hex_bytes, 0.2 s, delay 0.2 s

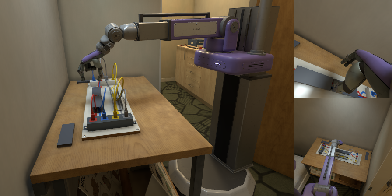R -260 229 882, -2 100 0, -100 -2 -2, 57, tips 15 12 122, 24 83 123, 6 83 123, -9 31 77, -18 32 69. Base. Camera 349, 0 35 94, 100 0 0

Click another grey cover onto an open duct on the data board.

64088469E8068029A463E800800800800800800800800800800800800800800800800800800
